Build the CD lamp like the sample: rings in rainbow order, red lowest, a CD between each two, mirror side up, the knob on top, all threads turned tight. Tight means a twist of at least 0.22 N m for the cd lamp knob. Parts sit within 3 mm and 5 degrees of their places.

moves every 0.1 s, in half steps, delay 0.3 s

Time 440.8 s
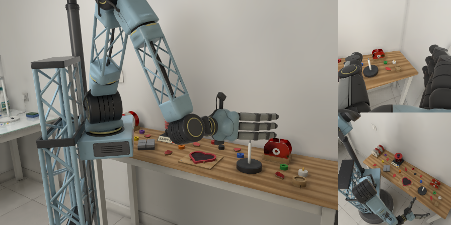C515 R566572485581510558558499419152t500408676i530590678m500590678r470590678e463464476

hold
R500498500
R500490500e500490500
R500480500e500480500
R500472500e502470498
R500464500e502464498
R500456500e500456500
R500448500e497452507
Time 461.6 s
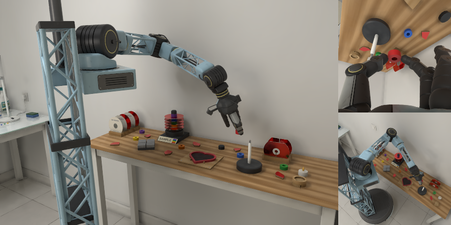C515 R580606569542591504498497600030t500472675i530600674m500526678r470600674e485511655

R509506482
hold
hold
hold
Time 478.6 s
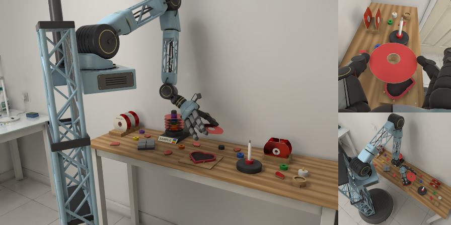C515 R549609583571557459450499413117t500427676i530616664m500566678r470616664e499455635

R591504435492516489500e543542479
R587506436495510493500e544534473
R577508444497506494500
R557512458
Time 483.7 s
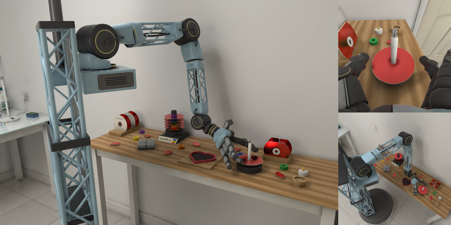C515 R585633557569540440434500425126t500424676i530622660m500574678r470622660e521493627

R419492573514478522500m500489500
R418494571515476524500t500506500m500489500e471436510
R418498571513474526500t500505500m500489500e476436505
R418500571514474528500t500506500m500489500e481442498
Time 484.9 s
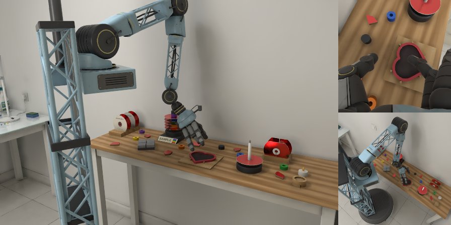C515 R538629600557580482474498404071t500448676i530621660m500543678r470621660e507460632

R428508569501486518500t500502500i500504496m500499500r500504496
R443508554500492510500t500501500i500504496m500499500r500504496
R461506538t500504500i500503497m500497500r500503497
R479502518500498502500m500502500
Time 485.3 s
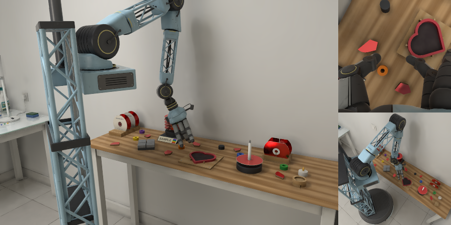C515 R523631614544589492489497401061t500454676i530621661m500539678r470621661e502454633

Ri500503497r500503497
Ri500503497r500503497
Ri500503497r500503497
R500502500t500501500i500507494m500499500r500507494
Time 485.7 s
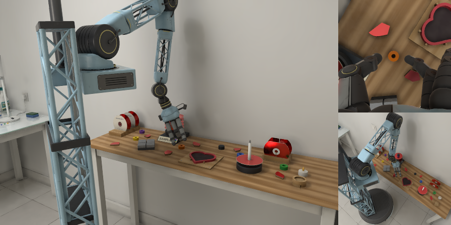C515 R512632624539592494494496400054t500458676i530619662m500535678r470619662e495453637

R502518500t500505500m500496500
R504534499e514536509
R504546499t500505500m500496500e518548511
R502548500t500502500i500501499r500501499e520550508
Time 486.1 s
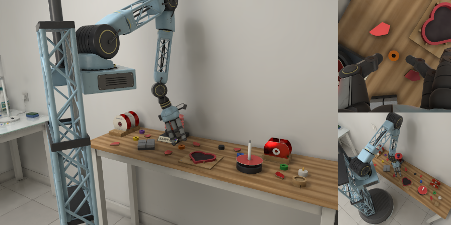C515 R512632624539592494494496400056t500459676i530618663m500538678r470618663e496453637

R500542498t500505499i500498502m500493499r500498502e516544507
R500532500t500502500i500500499m500499501r500500499e509532506
R500516500t500503500i500501499m500497500r500501499e505518503
R500506500t500500501i500503497m500502500r500503497e504506499
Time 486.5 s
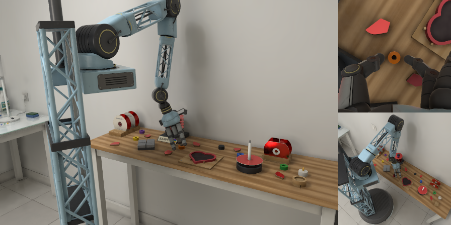C515 R512641624539592494494496400046t500464676i530624657m500533678r470624657e499462639

Ri500505496m500501500r500505496e504502497
Rt500499500
Rt500502500i500502498m500499501r500502498
Rt500505499m500496500
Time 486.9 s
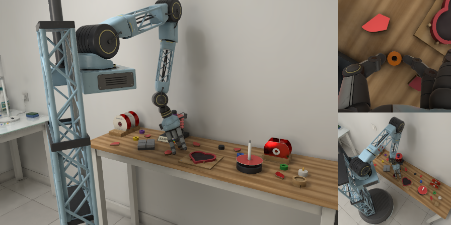C515 R512645624539592494494496400041t500466676i530622660m500530678r470622660e500467640

Rt500505500m500495500
Rt500505500m500495500
Rt500505500m500495500
Rt500501499m500498499
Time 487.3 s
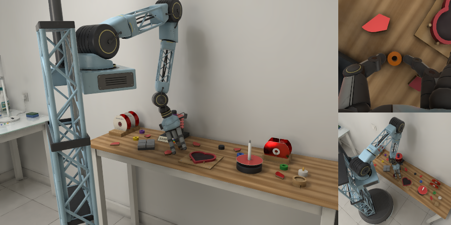C515 R512645624539592495494497400040t500467676i530625657m500530678r470625657e501467640

Rt500503499i500497503m500494498r500496503
Rt500506498i500493506m500489496r500493506
R500498500t500504499i500493506m500494498r500493506
R502484498i500492506m500496499r500492506
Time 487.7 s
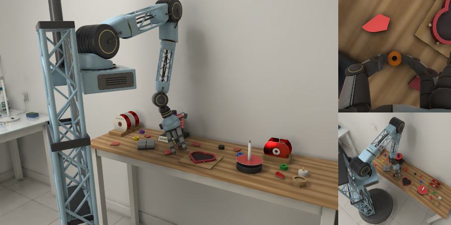C515 R513645624539592495494497400033t500471676i530625657m500527679r470625657e501467640

R504468497i500493505r500492506e493466493
R515456485i500494504r500493505e499454482
R527452472i500494504r500493504e510450469
R548452454i500495503r500496503e533448449
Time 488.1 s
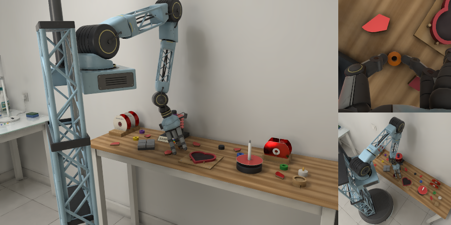C515 R513644624539592494494496400032t500471676i530617663m500526678r470617664e500466639

R564450441500498500500e546448434
R572454431e552452425
R576458428500496500500i500499501m500495499e552454421
R576462428500496500500t500505499i500497502m500493498e549458417
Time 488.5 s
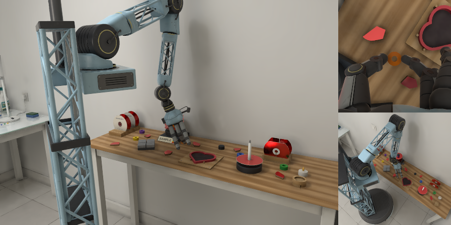C515 R518634619539592495494497400032t500471676i530610668m500526678r470608669e503456633

R575462426500496500500i500495503m500492498r500499501e545460416
R577464426500496500500t500506498i500494504m500491497r500497502e540462415
R579466425500496500500t500507498i500493504m500490497e538464413
R578468428500496500500m500489497r500499501e534468414
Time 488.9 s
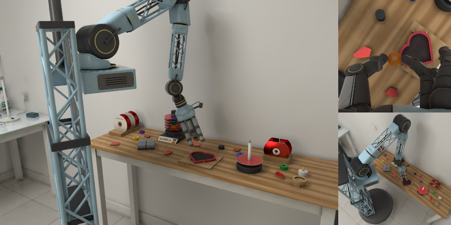C515 R533625604539592496497496400032t500471676i530607670m500526678r470608670e513446617

R578468428500496500500r500498501e530468413
R575470426500496500500i500497501r500499500e525472411
R577470426502496500500i500497501r500500499e522472412
R577470426502496500500i500497501r500498501e519476411
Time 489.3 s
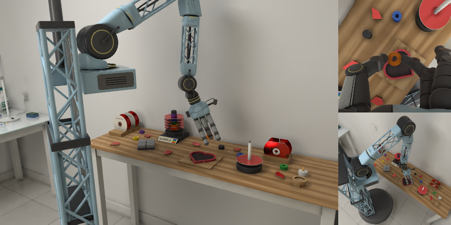C515 R549618589539592497500497400031t500472675i530600674m500526678r470606671e521439599

R577470426500496500500t500506498i500498501m500491497r500495503e517476411
R574472429t500507498m500490497r500494503
R569476436500498500500t500506498m500491497r500496502
R554480451t500505499i500499500m500492498r500498501
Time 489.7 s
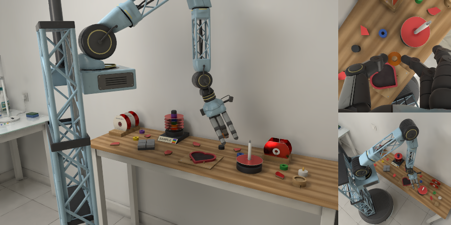C515 R565612574538592499503497400031t500472675i530596676m500526678r470604672e526433580

R536486466t500502499i500502499m500496499r500499500
R517492484500500498500i500506497r500502498
Ri500509496m500495499r500505497
R500500500i500508496r500507496
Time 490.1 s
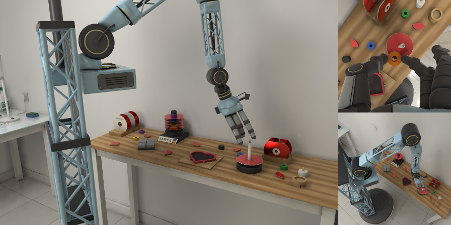C515 R579607560538592499505497400031t500472675i530595676m500526678r470599675e528430564

hold
R500500498i500504498r500504498
R513502493
R528506486
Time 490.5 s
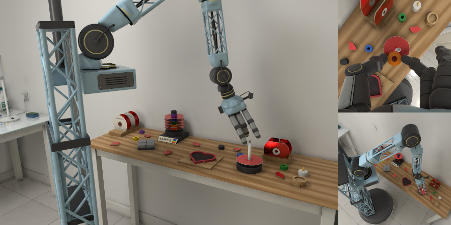C515 R581606558539592499505497400032t500471675i530603673m500526678r470603672e529429562

R531510484
R526514485i500501499
R515520493
R506524497
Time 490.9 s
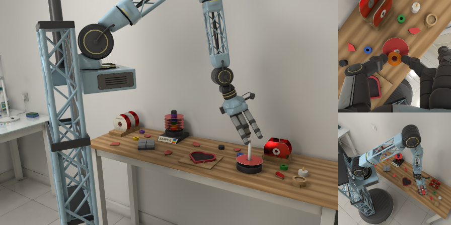C515 R584607557539592499505497400032t500471675i530607670m500526678r470607670e530431561

R500526500
R498526500
R498532500
R500540500
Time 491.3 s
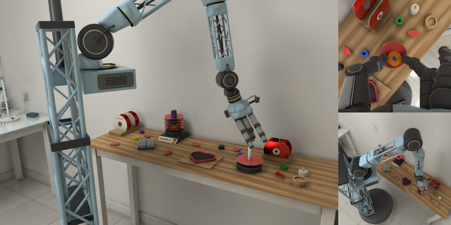C515 R588611555539592499505497400032t500471675i530608670m500526678r470607670e533435559

R502556500
R500570500e533564510
R498568500
R500552500t500504499i500499501m500494498
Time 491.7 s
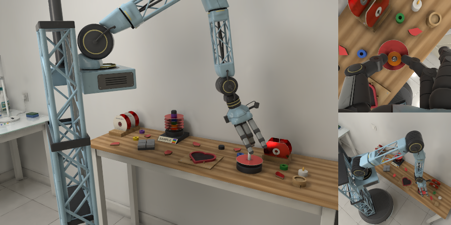C515 R588618555539592499505497400032t500471675i530608670m500526678r470607670e536441559

R498534498t500505499i500496502m500492498r500497501
R500522500t500503500m500495499
R500512502i500499500r500499500
Ri500502499r500502499
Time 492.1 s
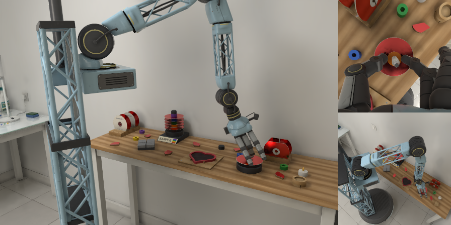C515 R587631555539592499505497400032t500471675i530608670m500526678r470607670e542453560

Rr500503499
hold
Rm500496498
Rt500501500m500498500r500499500
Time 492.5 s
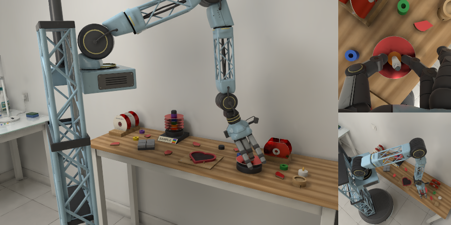C515 R588634555539592499505497400032t500471676i530605671m500526678r470605671e543456560

Rt500499500m500501500
Rr500499500
Rt500499500m500501500
Rt500499500m500501500
